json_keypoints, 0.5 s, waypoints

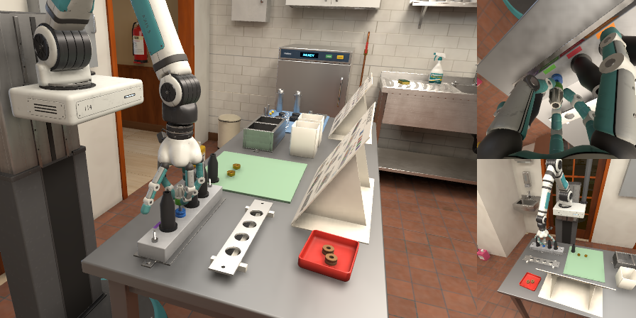R 468 -115 953, -1 -2 -100, 100 1 -1, 20, tips 0 -17 147, 98 -32 141, 11 15 147, -12 16 147, -98 -32 141. Base. Camera 837 -796 1348, -29 89 -36, 94 33 4
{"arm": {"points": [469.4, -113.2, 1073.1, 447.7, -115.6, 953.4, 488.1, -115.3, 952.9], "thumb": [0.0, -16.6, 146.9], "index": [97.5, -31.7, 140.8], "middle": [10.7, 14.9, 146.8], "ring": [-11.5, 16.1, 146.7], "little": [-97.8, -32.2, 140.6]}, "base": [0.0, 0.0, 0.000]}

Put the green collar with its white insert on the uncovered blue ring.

{"arm": {"points": [469.2, -113.2, 1053.6, 446.6, -115.6, 933.9, 489.2, -115.3, 933.4], "thumb": [0.0, -17.7, 146.9], "index": [97.2, -31.7, 140.7], "middle": [10.7, 15.9, 146.7], "ring": [-12.5, 17.1, 146.6], "little": [-97.1, -31.8, 141.2]}, "base": [-0.1, 0.0, 0.000]}
